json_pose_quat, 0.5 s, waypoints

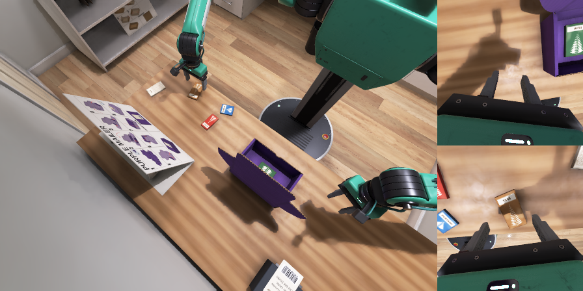R 486 -485 889, 0 0 -100, 9 -100 0, 85. L 582 239 967, 19 -7 -98, -35 -94 0, 45. Base. Camera 864 -19 1628, -26 -23 -94, -65 76 -1
{"right": {"position": [0.486, -0.485, 0.889], "rotation": [0.002, 0.999, 0.046, 0.001], "gripper": 0.085}, "left": {"position": [0.582, 0.239, 0.967], "rotation": [0.018, 0.979, -0.176, 0.098], "gripper": 0.045}, "base": [0.000, 0.000, 0.000]}

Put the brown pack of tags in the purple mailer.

{"right": {"position": [0.486, -0.482, 0.833], "rotation": [0.002, 0.997, 0.083, 0.000]}}
